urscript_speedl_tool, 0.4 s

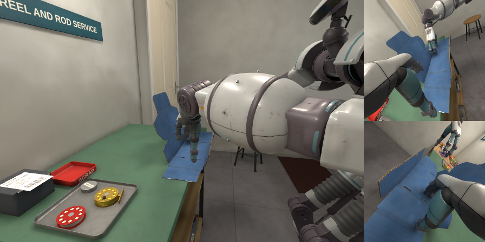R 53 369 997, -16 99 2, -26 -2 -97, 89, tips 19 2 153, 29 112 154, 6 111 154. L 17 271 634, -6 99 15, 26 16 -95, 119, tips 21 15 151, 30 -128 154, 6 -132 153. Base. Camera 1211, 0 27 96, 100 1 0

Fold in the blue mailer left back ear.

speedl(in_tool([0.000, 0.000, 0.000, 0.00, 0.00, 0.00]), a=5) # right
rq_move(68) # right
set_thumb([0.000, 0.000, 0.000]) # right
set_index([0.000, 0.000, 0.000]) # right
set_middle([0.000, 0.000, 0.000]) # right
speedl(in_tool([-0.159, 0.077, 0.070, -0.20, 0.08, 0.65]), a=5) # left
rq_move(0) # left
set_thumb([0.000, 0.008, -0.005]) # left
set_index([0.000, -0.012, -0.006]) # left
set_middle([0.000, -0.008, -0.004]) # left
set_base([0.000, 0.000, 0.000])
